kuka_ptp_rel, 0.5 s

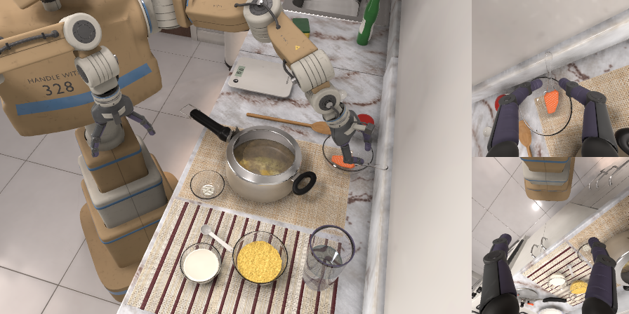R joints 122 -15 -89 87 -84 30 104, 282 33 184, 0 0 -100, 0 100 0, 126, tips 0 -74 146, 0 74 147. L joints 107 38 -122 51 -66 -10 -143, 573 579 129, 36 48 -80, 46 -84 -30, 27, tips 0 22 146, 0 -21 146. Torso joints 532. Camera 960 -14 919, -54 29 -79, 48 88 0

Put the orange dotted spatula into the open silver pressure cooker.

R: PTP_REL {A1 0.01, A2 0.01, A3 0.06, A4 0.11, A5 -0.01, A6 -0.02, A7 0.11}
L: PTP_REL {A1 -8.46, A2 -6.72, A3 -2.94, A4 -19.30, A5 6.97, A6 8.22, A7 -6.79}
L: GRIP(26.8)
